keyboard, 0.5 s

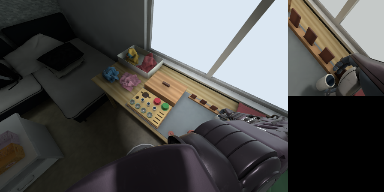R 582 697 265, 1 100 0, 49 0 87, 45, tips 13 11 105, 20 68 105, 6 69 105, -8 34 55, -17 33 50. Base. Head -21 57. Camera 1511, 0 84 54, 100 0 0

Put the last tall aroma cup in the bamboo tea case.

> f13 x1 thumb 0 -3 0 index 0 1 0 middle 0 -1 0 ring 0 -1 0 little -1 0 0
